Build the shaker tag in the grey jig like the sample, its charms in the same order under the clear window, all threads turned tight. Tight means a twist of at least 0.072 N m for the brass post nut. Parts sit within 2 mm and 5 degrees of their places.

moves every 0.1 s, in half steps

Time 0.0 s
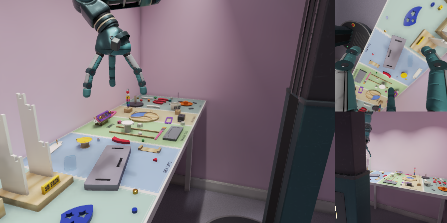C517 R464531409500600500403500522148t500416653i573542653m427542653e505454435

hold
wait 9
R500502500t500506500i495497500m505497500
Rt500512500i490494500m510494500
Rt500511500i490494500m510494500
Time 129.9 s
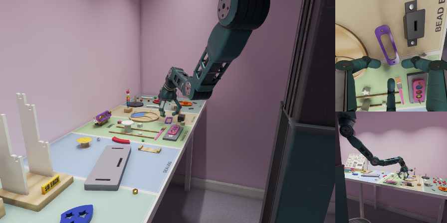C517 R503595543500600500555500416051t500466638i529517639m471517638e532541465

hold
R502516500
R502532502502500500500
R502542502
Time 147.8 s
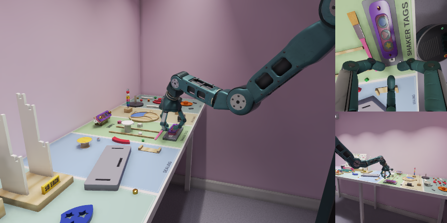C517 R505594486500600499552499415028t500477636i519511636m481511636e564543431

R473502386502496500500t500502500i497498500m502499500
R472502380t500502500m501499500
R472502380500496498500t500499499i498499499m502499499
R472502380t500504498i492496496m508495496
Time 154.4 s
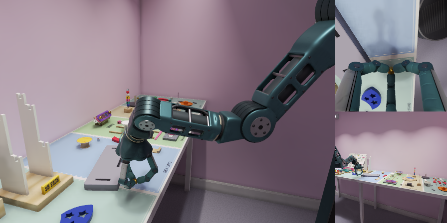C517 R479598392500600500560500420011t500486636i512507636m488507636e555546387

R500476500e500474500
R500464500e500462500
R500454500e500458500
R500446500e500456500
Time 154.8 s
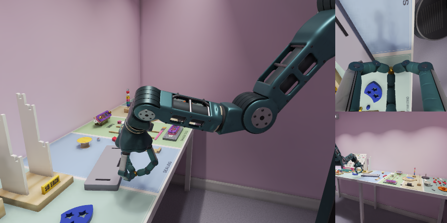C517 R479590392500600500560500420011t500486636i512507636m488507636e555539387

R500448500e500456500
R500456500e500458500
R500458500i497497497e500460500
R500462500i497497497m502497499e500460500
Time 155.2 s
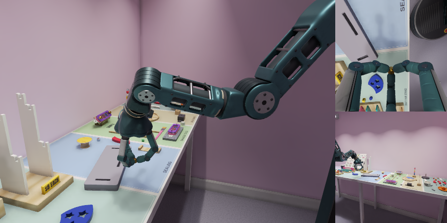C517 R479580392500600500560500420011t500486636i512507636m488507636e555530387

R500460500e500458500
R500460500e500458500
R500460500e500460500
R502462500e500460500
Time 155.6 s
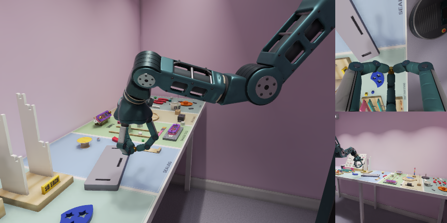C517 R479571392500600500560500420011t500486636i512507636m488507636e555521387

R502460500i497497498m503497498e502458500
R500456500e500456500
R500456500e500456500
R500462500e500458500
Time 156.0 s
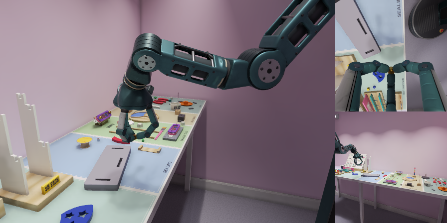C517 R479562392500600500560500420011t500486636i512507636m488507636e555512387

R500472500e502460500
R500484500e500476500
hold
R500500500
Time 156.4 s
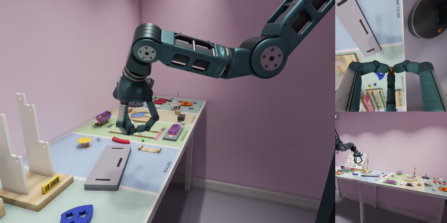C517 R480558392500600500560500420011t500486636i512507636m488507636e555507387

Ri497497498m503497498
Ri497497498m503497498
Ri497497498m503497498
Ri497497498m503497498 B501500498
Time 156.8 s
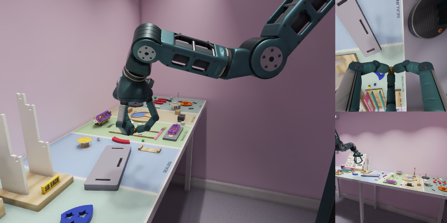C517 R479558392500600500560500420011t500486636i512507636m488507636e555507387

Ri497497498m503497498 B504500490
Ri497497497m503497497 B508500479
R498502502i497497497m503497497 B512500468
R496502504i497496498m503497498 B517499459
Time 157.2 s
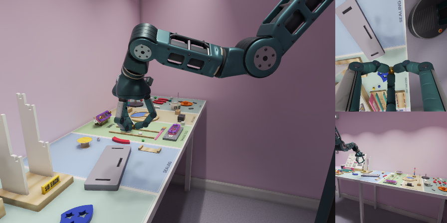C517 R477558400500600500555501417011t500486636i512507636m488507636e552507391

Ri497497497m502497498 B521499449
R498500504i497497497m502497498 B524499442
Ri497496497m502497498 B526498435
Ri497497498m503497498 B528498429
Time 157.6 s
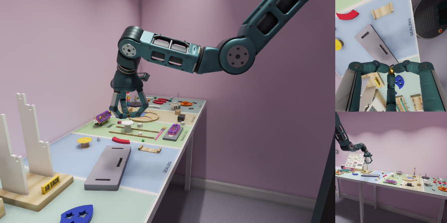C517 R470558426500600500540500409011t500486636i512507636m488507636e542507405

R502500502i497497498m503497498 B530498425
Ri497497498m503497498 B531498423
R500500502500502500500i497497498m503497498 B532497419
Ri497497498m503497498 B533497419
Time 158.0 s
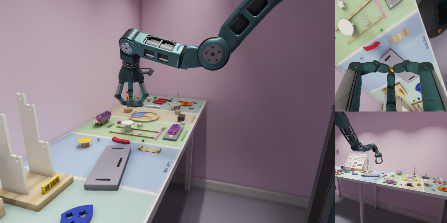C517 R468558463500600500517500402011t500486636i512507636m488507636e534507425

Ri497496498m503497498 B532498422
Ri497496498m502497498 B530498427
Ri497496498m502497498 B528498429
Ri497496497m502497498 B527498433
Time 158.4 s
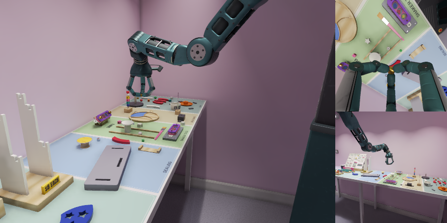C517 R475558499500600500494500400011t500486636i512507636m488507636e530507447

Ri497496497m502497498 B524498441
Ri497496497m502497498 B521499450
Ri497497498m503497498 B517499459
Ri497497498m503497498 B513499468
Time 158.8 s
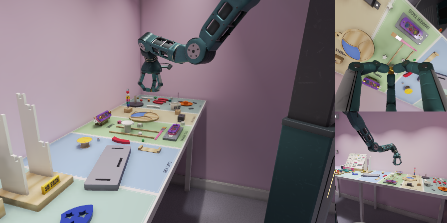C517 R484558522500600500479500402011t500486636i512507636m488507636e530507462

R500498496i497497498m502497498 B508499477
Ri497496498m502497498 B504499489
R498498494502498500500i497496498m502497498
R498498496i497496497m502497498
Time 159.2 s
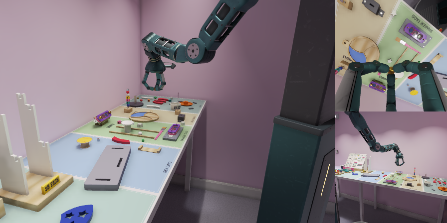C517 R487558528500600500475500403011t500486636i512507636m488507636e531507466

Ri497496497m502497498
Ri497496497m502497498
Rt500503498i497497498m502497498
Ri497497498m502497498
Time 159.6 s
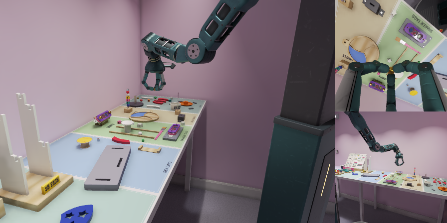C517 R487558527500600501476501403011t500486636i512507636m488507636e531507466

Ri497497498m502497498
Ri497496497m502497498
Ri497496497m502497498
Ri497496497m502497498 B500500500
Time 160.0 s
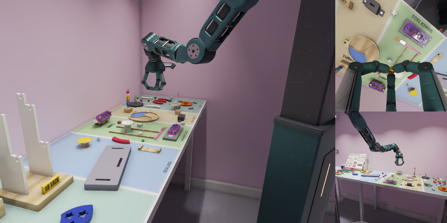C517 R487558527500600501476501403011t500486636i512507636m488507636e531507466

R504508494500496500500i497496497m502497498
R511520483500488500500i497497498m502497499
R522540465500478500500i497497498m503497499
R533558448500466500500i497497498m503497498
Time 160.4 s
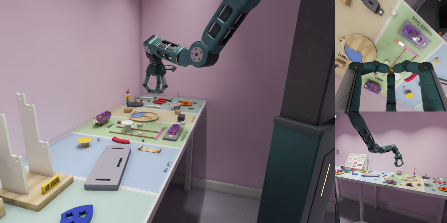C517 R489563524500600501484501401011t500486636i512507636m488507636e535511462

R544574435500458500500i497496498m503496498
R547580429500452500500i497496498m503496498
R547582429500452500500i497496498m503497498
R547582431500452502500i497496497m502497497
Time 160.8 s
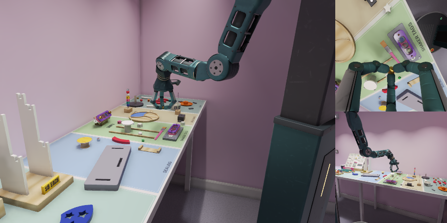C517 R498579509500600501518501402011t500486636i512507637m488507636e551520448

R542576437500458502500i497496497m502497498
R536562446500464500500i497496497m502497498
R527546460500474500500i497496497m502497498
R518532475500482500500i497496497m502496498
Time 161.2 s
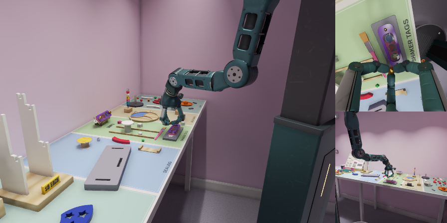C517 R506593497500600501544501410011t500486636i512507636m488507636e562523438

R509518487500490502500i497496497m502496498
R504508494i497496498m502496498
Ri497496498m502496498
Ri497496498m502496498
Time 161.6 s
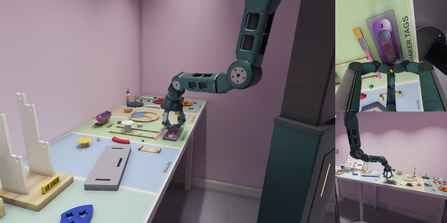C517 R507595495499600501548501412011t500486636i512507636m488507636e564523436

Ri497496497m502496498
Ri497496497m502496498
Ri497496497m502496498
Ri497496497m502496498
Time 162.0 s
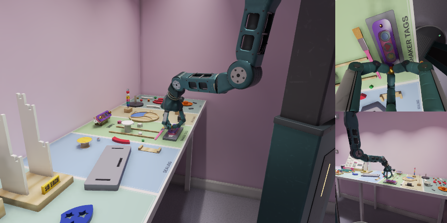C517 R507595495499600501547501412011t500486636i512507636m488507636e564523436

Ri497496497m502496498
Ri497496497m502496498
Ri497496498m502496498
R502502498498498498500i497496498m502496498
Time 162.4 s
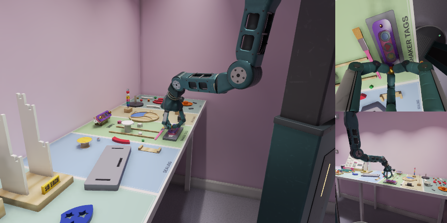C517 R507595495499600501547501412011t500486636i512507636m488507636e564523436

R506504496i497496498m502496498
R506508496498500498500i497496497m502496498
R506512496i497496497m502496498
R502512496i497496497m502496498
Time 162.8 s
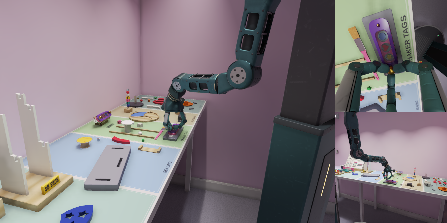C517 R508597495501600500548500412011t500486636i512507636m488507636e564523436

R502512498i497496497m502496498
R500508500t500502499i497496497m502496498
Ri497496497m502496498
Rm504498498
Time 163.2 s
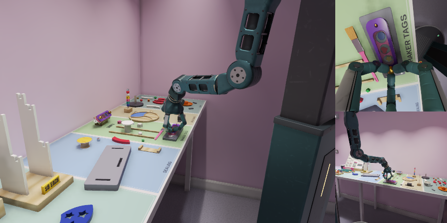C517 R508599495501600500548500412010t500486636i511507635m488507636e563523436

Ri497498498
hold
Rt500503498
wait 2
R500502500500520500500
R500502498500542500500
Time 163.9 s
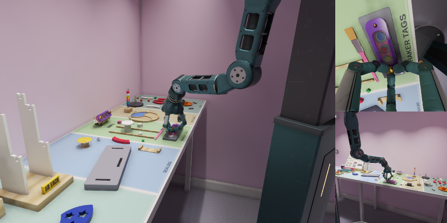C517 R508599495500600500543500410011t500486636i512507635m489507636e563523437

R500502498500568500500
R500502498500588500500
R500502498500604498500
R500502498500612498500
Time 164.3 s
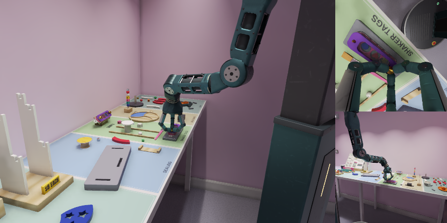C517 R508599494500600499484499401011t500485636i511507635m489506636e557522440

R500502498500618500500
R500502498498620500500
R500502498498620500500
R500502498498618498500
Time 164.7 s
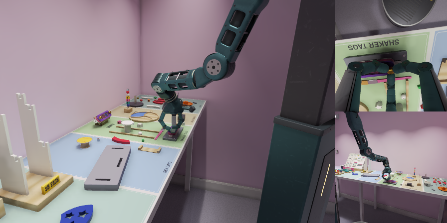C517 R508599495499600500414499449011t500486636i511507635m489507636e544518450

R500502498498618498500i498498499m503498498
R500502498498618500500
R500500498500618500500
R500500498500620500500
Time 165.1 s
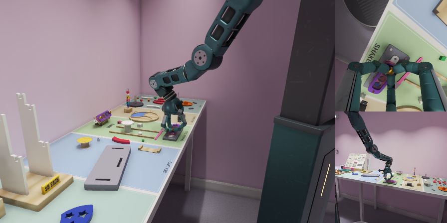C517 R508599495499600500406499533011t500486636i511506635m488507636e536512461

R500502500498620500500
R500502500498618500500
R500500500500618500500
R502500500500620502500
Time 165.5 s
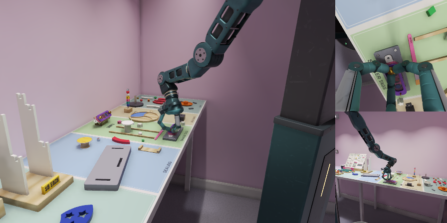C517 R508599495500600500465500594011t500486636i511507635m488507636e540511466

R502502500502620502500m505496497
R500502500502618500500
R500502500502618502500
R500502500502620502500
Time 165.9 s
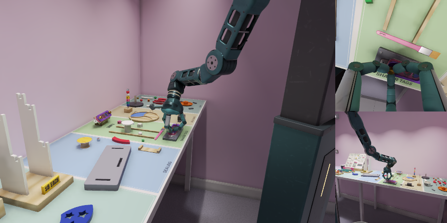C517 R508599495501600501550499587011t500486636i512507635m488507636e551517458

R500500500502620502500
R500500500502620500500
R502500500502618500500
R502502500504616500500
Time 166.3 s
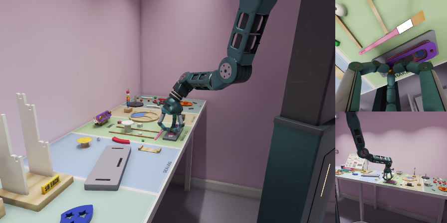C517 R508599495502600499599499517011t500486636i512507636m489507636e560522445

R502500500504608500500i497497499m503497498
R502500500504594500500
R502502500504584500500
R500500500504562500500
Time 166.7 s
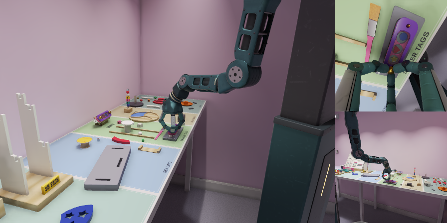C517 R509599494501600498585498448011t500486636i512507636m489506636e564523437

R500500500504530500500
hold
hold
hold
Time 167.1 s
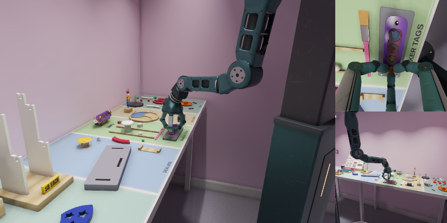C517 R508599495501600499577499437011t500486636i512507636m489506636e564523436

R500500500502498500500t500502499i498499499m501499499
R498500500502496500500t500500499i499500500m501500500
R500498498500494500500t500499500i501500500m499500500
R500498500500488500500t500498500i502501500m498501500
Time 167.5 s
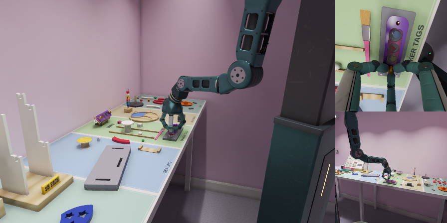C517 R508599494501600500579499439012t500484636i513507637m488507636e564523436

R498498500500474500500t500498500i502501500
R498500500500458500500m498501500
R502500500500436500500
R500498502500416500500
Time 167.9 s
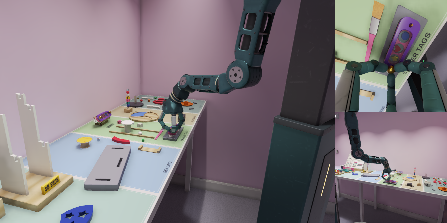C517 R509599494501600500594499466017t500482636i514508637m486508636e564523438

R498498504500402502500i501501500
R500500504500394502500
R500500502500390500500i501500499m499500500
R500500502500388500500
